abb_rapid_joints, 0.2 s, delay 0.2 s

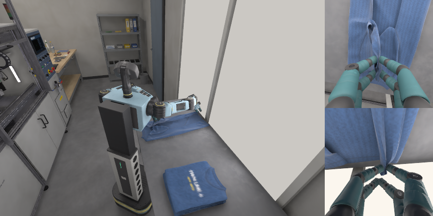R joints 82 40 -107 51 69 -55 -12, 661 -448 884, 35 -36 -87, 79 61 7, 2, tips 18 4 129, 19 22 130, -19 4 132, -19 -5 132. L joints 84 -4 -97 107 -105 85 -18, 281 -117 940, 12 -5 -99, -65 -76 -4, 0, tips 18 6 132, 19 -9 132, -19 -10 132, -19 6 132. Torso joints 730. Base. Camera -709 -578 1810, 77 31 -56, 38 -92 1
T_ROB_R: MoveAbsJ [82.1,40.2,-106.6,51.3,68.7,-55.2,-11.7], vmax, fine, tool0;
T_ROB_R: g_MoveTo 1.8;
T_ROB_R: Set_thumb [18.2,4.0,128.6];
T_ROB_R: Set_index [18.6,22.0,129.9];
T_ROB_R: Set_middle [-18.6,4.4,131.5];
T_ROB_R: Set_ring [-18.6,-4.8,131.8];
T_ROB_L: MoveAbsJ [84.4,-4.2,-97.2,107.3,-105.1,85.0,-17.7], vmax, fine, tool0;
T_ROB_L: g_MoveTo 0.0;
T_ROB_L: Set_thumb [18.1,5.8,131.9];
T_ROB_L: Set_index [18.6,-9.5,131.5];
T_ROB_L: Set_middle [-18.6,-10.4,132.2];
T_ROB_L: Set_ring [-18.6,6.1,132.0];
Set_torso [730.2];
Set_base [0.0,0.0,0.0];

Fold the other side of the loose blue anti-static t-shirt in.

T_ROB_R: MoveAbsJ [81.3,41.8,-106.2,52.3,69.0,-53.7,-11.9], vmax, fine, tool0;
T_ROB_R: g_MoveTo 0.0;
T_ROB_R: Set_thumb [18.1,25.7,111.9];
T_ROB_R: Set_index [18.6,-15.9,108.9];
T_ROB_R: Set_middle [-18.6,-34.5,97.7];
T_ROB_R: Set_ring [-18.6,35.3,97.8];
T_ROB_L: MoveAbsJ [82.9,-7.2,-100.3,106.8,-109.1,83.7,-12.5], vmax, fine, tool0;
T_ROB_L: Set_thumb [18.4,-24.9,111.1];
T_ROB_L: Set_index [18.6,32.0,98.8];
T_ROB_L: Set_middle [-18.6,32.3,98.3];
T_ROB_L: Set_ring [-18.6,-34.5,98.2];
Set_base [-0.1,-0.2,0.0];
